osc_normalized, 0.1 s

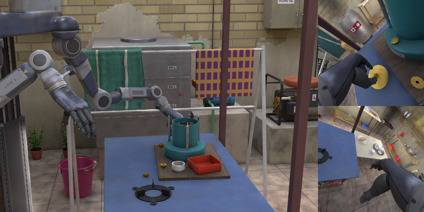R 462 -203 331, 0 0 -100, 100 0 0, 96, tips 15 -12 123, 21 106 124, 4 106 125, -13 107 122, -28 104 102. L 381 655 53, 0 0 -100, -90 -44 0, 15, tips 15 -26 124, 15 -68 126, 7 -43 74, -10 -40 66, -22 -39 59. Base. Camera 1268 -1162 735, -46 85 -26, 88 48 -1

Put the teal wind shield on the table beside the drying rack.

[0.000, 0.000, 0.000, 0.000, 0.000, 0.000, -1.00, 0.000, 0.000, 0.000, 0.000, 0.000, 0.000, 0.000, 0.000, 0.000, 0.000, 0.000, 0.000, 0.000, 0.000, 0.000, 0.000, 0.003, 0.001, 0.000, 0.000, 0.000, 0.69, 0.000, 0.000, 0.000, 0.000, 0.000, 0.000, 0.000, 0.000, 0.000, 0.000, 0.000, 0.000, 0.000, 0.000, 0.000, 0.000, 0.000, 0.000]
